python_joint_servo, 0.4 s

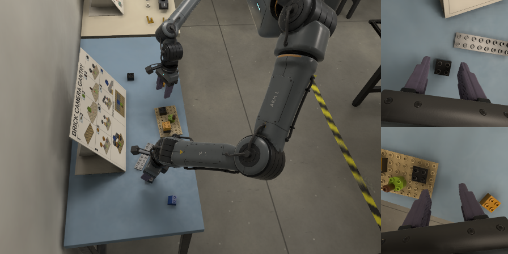R joints 21 29 -62 94 -51 -56 -99, 356 -84 82, 17 10 -98, 52 -86 0, 49. L joints 31 53 -75 87 -29 -25 -109, 433 292 62, 30 -16 -94, -46 -89 0, 49. Torso joints 642. Base. Camera 414 840 1127, -12 -57 -82, -99 11 7
right.servo_j([0.370, 0.501, -1.084, 1.641, -0.896, -0.985, -1.720])
right.gripper.move(0.049)
left.servo_j([0.546, 0.919, -1.313, 1.522, -0.506, -0.430, -1.896])
left.gripper.move(0.049)
torso.move(0.642)
base.move(0.000, 0.000, 0.000)

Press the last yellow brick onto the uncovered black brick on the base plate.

right.servo_j([0.254, 0.622, -1.046, 1.709, -0.625, -1.081, -1.497])
